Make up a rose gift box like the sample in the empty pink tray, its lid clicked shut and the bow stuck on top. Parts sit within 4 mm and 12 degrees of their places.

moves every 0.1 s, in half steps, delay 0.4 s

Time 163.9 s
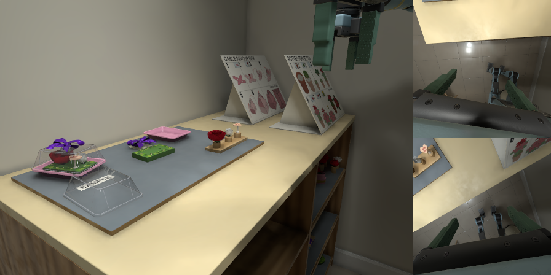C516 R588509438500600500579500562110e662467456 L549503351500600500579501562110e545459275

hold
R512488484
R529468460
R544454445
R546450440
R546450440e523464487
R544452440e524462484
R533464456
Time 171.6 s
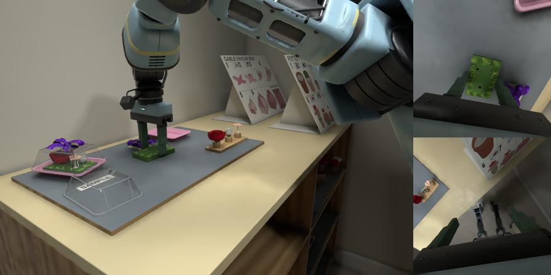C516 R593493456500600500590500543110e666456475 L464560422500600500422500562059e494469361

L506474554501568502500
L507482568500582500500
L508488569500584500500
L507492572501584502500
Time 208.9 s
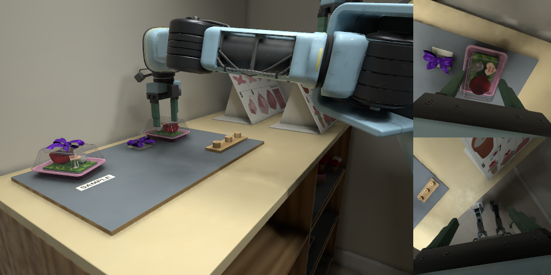C516 R594493456500600500590500543110e666456475 L467552464499600500553500585076e493496391

L500450500
L492442491500500500495
L456458444500498500500
L420486398500494500500e468502421
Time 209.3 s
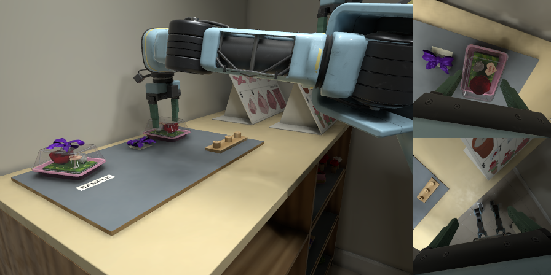C516 R593493456500600500590500543110e666456475 L467549464501600500553499585086e493495391

L417526396e471520418
L438556420500498500500e478530439
L467558459
L487542485
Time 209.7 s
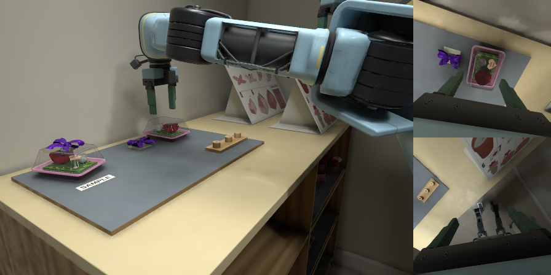C516 R594493457500600500590500543110e666456475 L461540456501600500552500586081e490492383

L498524497
hold
hold
hold
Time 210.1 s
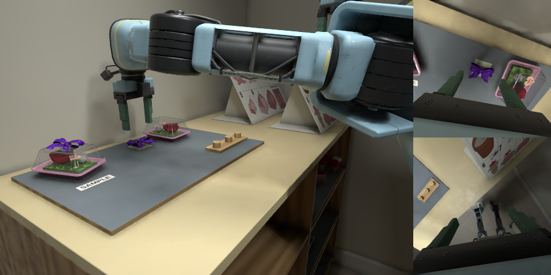C516 R593493456500600500590500543110e666457475 L450550441501600500550499586081e487497374

hold
L501512502499508503500
L502524503499516503500
L502534503501512502500
L501534502500504500500
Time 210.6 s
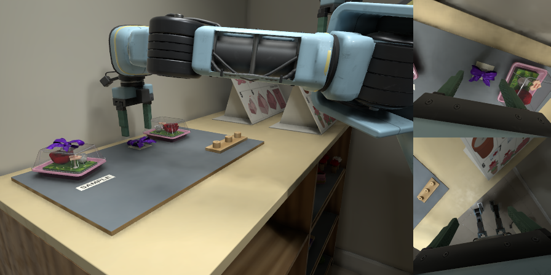C516 R593493456500600500590500543110e666457475 L450552441501600500550499586081e487497374

L499526498
L500516500
hold
hold
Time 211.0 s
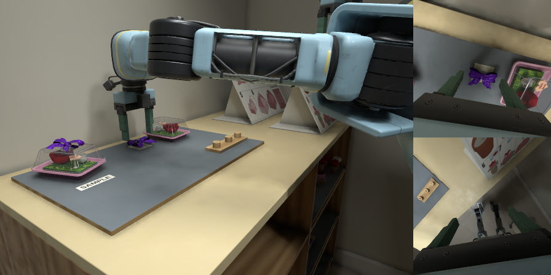C516 R593493456500600500590500543110e666457475 L450559442500600500557500582081e487499374

L500500500500500500466
hold
hold
hold
